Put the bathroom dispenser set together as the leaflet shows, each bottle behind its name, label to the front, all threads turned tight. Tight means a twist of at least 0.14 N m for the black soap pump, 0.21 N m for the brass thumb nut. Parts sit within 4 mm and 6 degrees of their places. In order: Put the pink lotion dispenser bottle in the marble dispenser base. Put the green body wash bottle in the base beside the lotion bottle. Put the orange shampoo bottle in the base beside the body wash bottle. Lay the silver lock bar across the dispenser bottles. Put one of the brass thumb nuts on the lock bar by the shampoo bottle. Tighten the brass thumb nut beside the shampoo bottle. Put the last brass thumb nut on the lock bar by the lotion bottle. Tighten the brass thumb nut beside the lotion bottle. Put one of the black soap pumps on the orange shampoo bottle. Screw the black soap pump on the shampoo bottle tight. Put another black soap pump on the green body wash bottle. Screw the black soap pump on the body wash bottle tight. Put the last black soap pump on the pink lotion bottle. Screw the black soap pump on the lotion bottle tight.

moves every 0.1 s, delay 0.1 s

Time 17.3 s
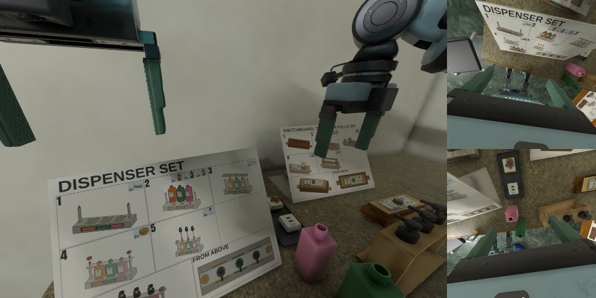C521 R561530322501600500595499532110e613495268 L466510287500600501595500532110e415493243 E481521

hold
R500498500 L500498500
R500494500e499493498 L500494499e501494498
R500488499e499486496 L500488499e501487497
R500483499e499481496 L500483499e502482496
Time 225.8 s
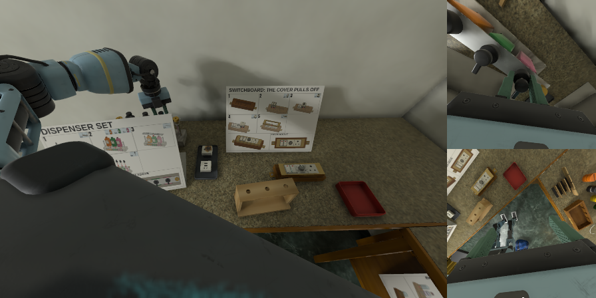C549 R619524276501600500590499457110e611483200 L430608387500600501596500527031e393538320 E525550

L499499499500547500500
L499499500500536501500
L500499500500520501500
L500499500500507501526
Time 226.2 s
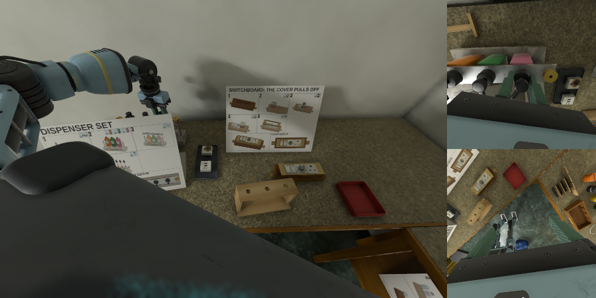C549 R619524276501600500590499457110e611483200 L430608387501600501594500466031e393538320 E525550

hold
hold
L500500499
L500500499499497500514
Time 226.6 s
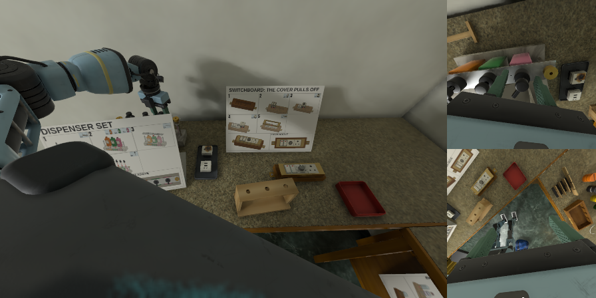C549 R619524276501600500590499457110e611483200 L430608387500600501593501463057e393538320 E525550

L500497500499485500500
L500494501500471500500
L500494501501457500500e501493500
L501495502501446500500
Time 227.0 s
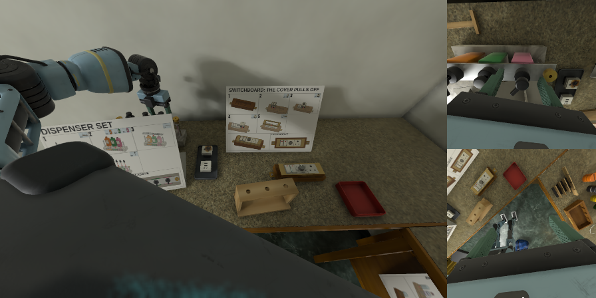C549 R619524276500600500590499457110e611483200 L430606387500600501600500492071e393537320 E525550

L501498500500442500500
L500501499500441500500
L500500500500441500500
L500500500500441500500e501497500
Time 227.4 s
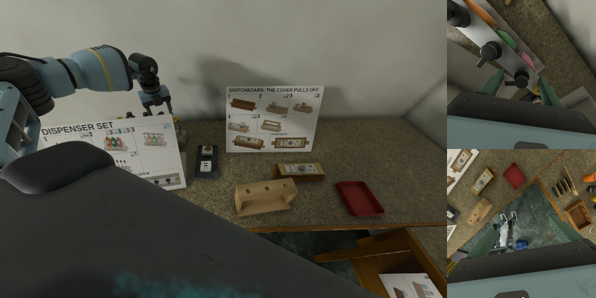C549 R619524276500600499590499457110e611483200 L430606387499600501571500571071e394537321 E525550

L500500500500441500500
L500500500500441500500
L500500501500442501500
L500500500501441501500e502495501
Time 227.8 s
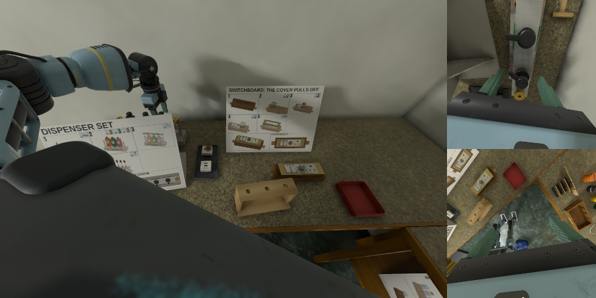C549 R619524276501600500590499457110e611483200 L430606387500600500491500600071e394536321 E525550

L500500500501441500500
L500499500500441500500
L499500500500441500500
L500500500500442501500
